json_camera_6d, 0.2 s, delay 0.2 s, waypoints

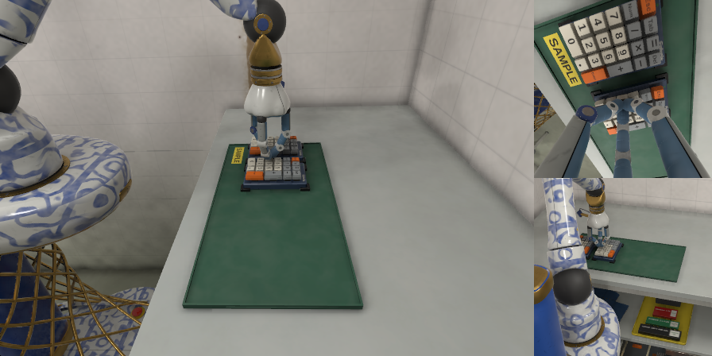R 4 -58 671, 3 84 54, 68 37 -63, 0, tips 0 -7 147, 7 4 147, -7 4 147. Base. Camera 372, -3 -84 -54
{"arm": {"position": [0.004, -0.058, 0.671], "rotation": [0.731, -0.385, 0.563, 0.681, 0.375, -0.628], "gripper": 0.000, "thumb": [0.000, -0.007, 0.147], "index": [0.007, 0.004, 0.147], "middle": [-0.007, 0.004, 0.147]}, "base": [0.000, 0.000, 0.000]}

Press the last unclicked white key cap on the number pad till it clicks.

{"arm": {"position": [0.004, -0.055, 0.672], "rotation": [0.726, -0.382, 0.571, 0.687, 0.368, -0.627], "gripper": 0.000, "thumb": [0.000, -0.004, 0.145], "index": [0.001, 0.000, 0.145], "middle": [-0.002, 0.000, 0.144]}, "base": [0.000, 0.000, -0.001]}
